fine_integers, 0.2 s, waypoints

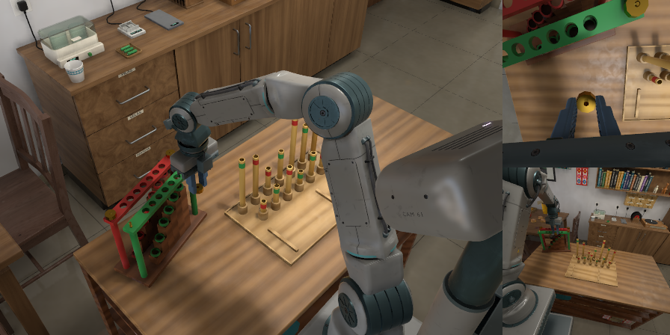R 561 -4 268, 1 0 -100, 1 -100 0, 24. Base. Camera -96 516 1119, 49 -53 -69, -74 -68 0
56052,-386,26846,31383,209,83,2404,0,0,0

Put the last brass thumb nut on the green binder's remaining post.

57565,4929,27836,31314,2949,-6,15,-2,0,-1
